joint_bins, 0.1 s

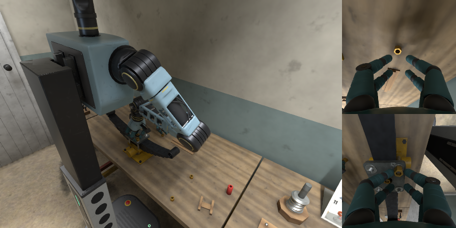R joints 24 36 -87 131 -154 81 90, 180 -14 152, 0 25 -97, -100 -1 0, 20, tips 18 -18 131, 19 18 131, -19 18 131, -19 -18 131. L joints 62 14 -113 74 -112 42 90, 422 -3 50, 7 -24 -97, 95 30 0, 27, tips 18 22 131, 19 -22 131, -19 -22 131, -19 22 131. Torso joints 890. Base. Camera -245 -627 740, 64 56 -52, 66 -75 2

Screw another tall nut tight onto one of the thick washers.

131 128 127 127 133 127 119 49 128 128 128 128 128 128 128 129 128 128 127 128 128 128 128 128 128 128 128 62 128 128 128 128 128 128 128 128 128 128 128 128 128 128 128 128
